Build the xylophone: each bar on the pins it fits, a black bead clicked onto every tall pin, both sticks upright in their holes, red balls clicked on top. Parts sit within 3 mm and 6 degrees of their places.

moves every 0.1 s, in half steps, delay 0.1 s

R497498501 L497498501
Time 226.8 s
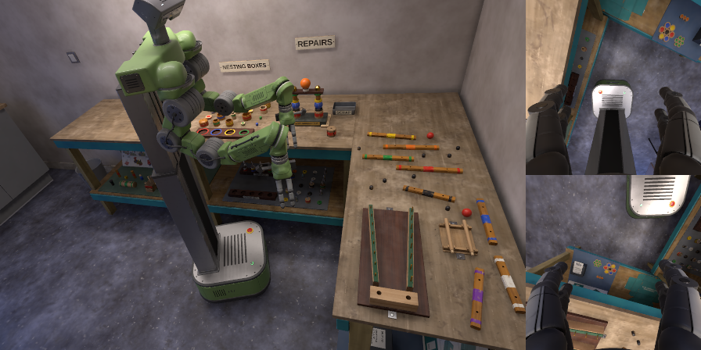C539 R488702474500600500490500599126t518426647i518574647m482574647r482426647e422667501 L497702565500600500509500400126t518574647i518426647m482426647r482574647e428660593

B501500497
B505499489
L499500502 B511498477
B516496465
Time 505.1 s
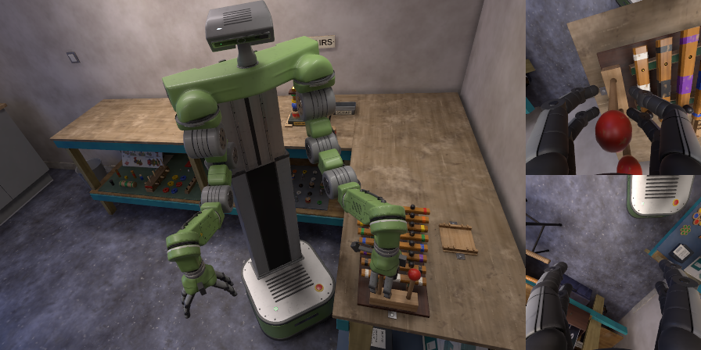C539 R425714375500600500592500539126t518426647i518574647m482574647r482426647e431679447 L554711375504600499552499586042t519529647i518471646m482471646r482529647e536675447

L498526504
L501530503
L501532503
L500530504
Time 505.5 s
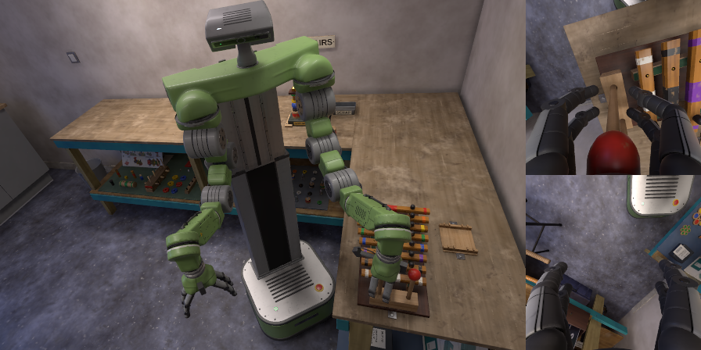C539 R425714375500600500592500539126t518426647i518574647m482574647r482426647e431679447 L553716375500600499552500586042t519529647i518471646m482471646r482529647e537678447

L502528505
hold
hold
hold
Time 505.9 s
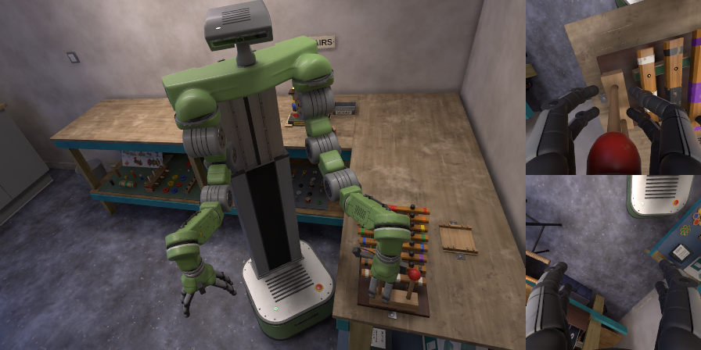C539 R425714376500600500592500539126t518426647i518574647m482574647r482426647e431679447 L553717375500600499552501586042t519529647i518471646m482471646r482529647e537679446

L501510507
L501490507
L502470505498500495500
L501450503493500487500
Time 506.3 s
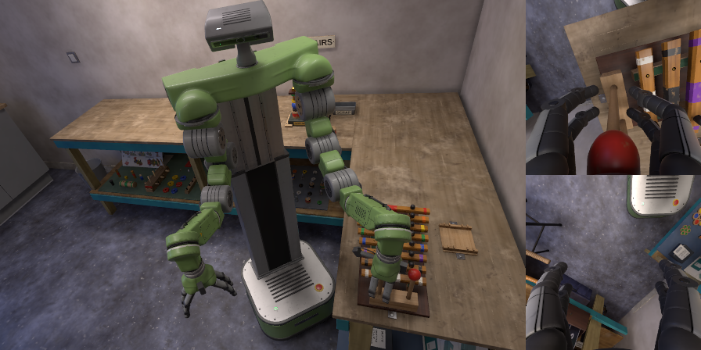C539 R425714375500600500592500539126t518426647i518574647m482574647r482426647e431679447 L553716375500600500552500586042t519529647i518471646m482471646r482529647e537678447

L500440504490500481500
L500438504487500477500
L500440504485500476500
L500440500485500474500
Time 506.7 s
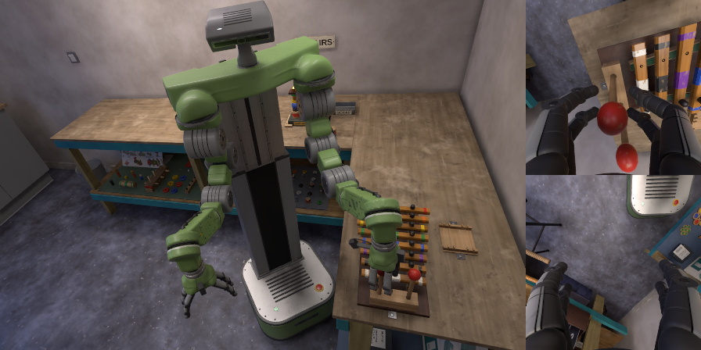C539 R425714375500600500592500539126t518426647i518574647m482574647r482426647e432679447 L554705375512599493552500586042t519529647i518471646m482471646r482529647e534675449

L503440499485500474500
L501440503486500475500
L498440517490500481500
L493438530493500487500t500503500i500497500m500497500r500503500
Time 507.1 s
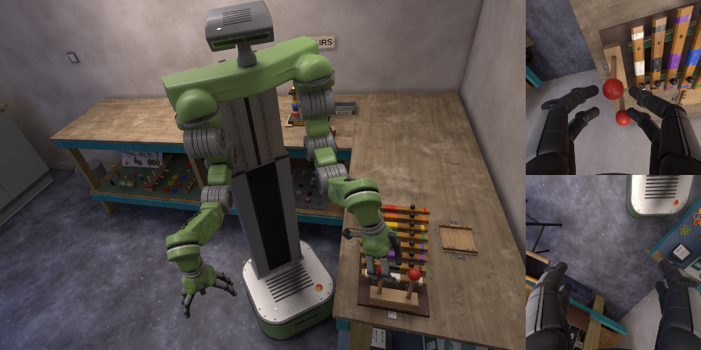C539 R425714375500600500592500539126t518426647i518574647m482574647r482426647e431679447 L555692375530594482552500586042t519529647i518471646m482471646r482529647e529674451

L492446541t500509500i500491500m500491500r500509500
L491456547499500497500
L489468546
L490478540
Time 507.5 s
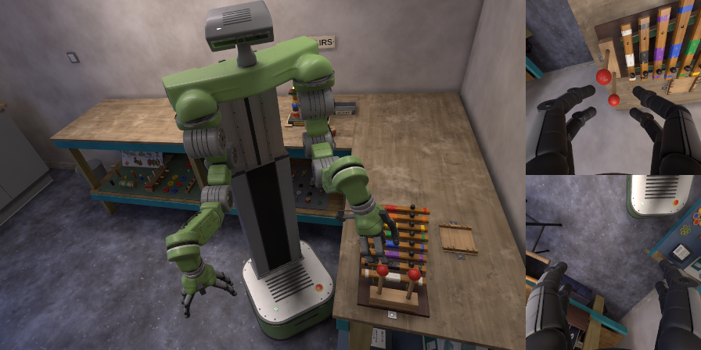C539 R425714375500600500592500539126t518426647i518574647m482574647r482426647e431679447 L553680382536591478552500585056t519536647i518465646m482465646r482535647e527670458

L493486530
L496492520
L499496511
Re500502500 Le500486509
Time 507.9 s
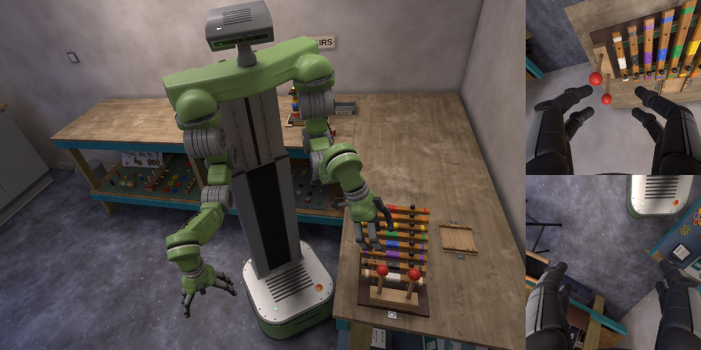C539 R425714375500600500592500539126t518426647i518574647m482574647r482426647e431679447 L551677389536591478552500585059t519538646i518463646m482463646r482537647e526667463

hold
hold
hold
hold
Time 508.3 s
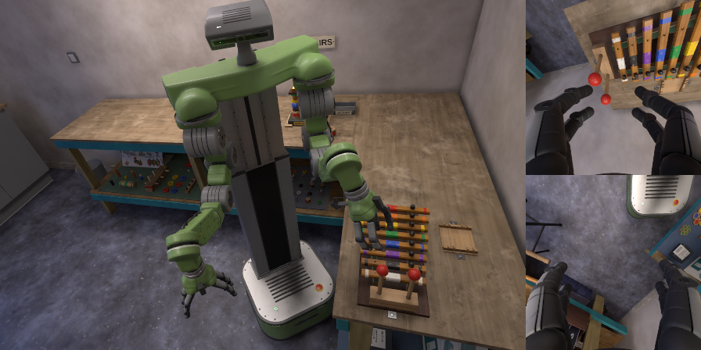C539 R425714375500600500592500539126t518426647i518574647m482574647r482426647e431679447 L551677389536591478552500585059t519538646i518463646m482463646r482537647e526665465

hold
hold
hold
hold
